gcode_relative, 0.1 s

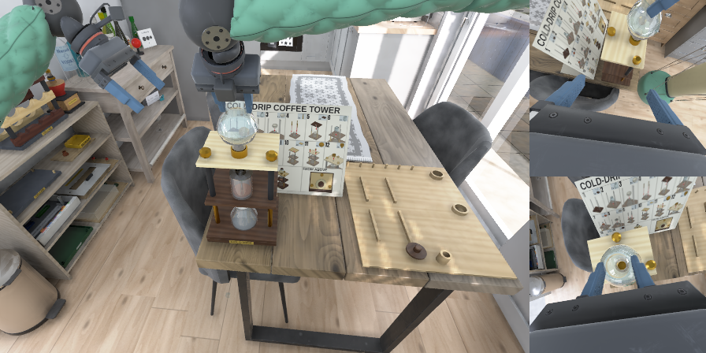R 657 7 399, 49 -9 -86, -17 -98 0, 45. L 735 202 396, -11 -64 -76, -99 17 0, 110. Base. Camera 148 -5 646, 75 -7 -66, -9 -100 0

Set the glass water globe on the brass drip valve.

T1 G91 G1 X-0.7 Y0.1 Z-2.1 A0.0 B0.0 C0.0 S35.6
